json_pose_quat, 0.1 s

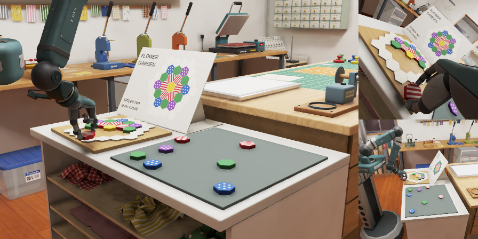R 314 207 62, 11 9 -99, 80 58 15, 25, tips 15 19 124, 15 72 125, 7 45 64. Base. Camera 137 -961 399, 36 90 -25, 92 -38 -1
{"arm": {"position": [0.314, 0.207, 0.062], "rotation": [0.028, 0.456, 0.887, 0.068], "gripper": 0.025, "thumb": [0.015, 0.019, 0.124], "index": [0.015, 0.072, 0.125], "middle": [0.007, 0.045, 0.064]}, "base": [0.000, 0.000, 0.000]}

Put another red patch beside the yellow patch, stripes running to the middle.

{"arm": {"position": [0.326, 0.258, 0.061], "rotation": [0.026, 0.418, 0.905, 0.081], "gripper": 0.010, "thumb": [0.015, 0.026, 0.123], "index": [0.016, 0.065, 0.124], "middle": [0.007, 0.044, 0.065]}}
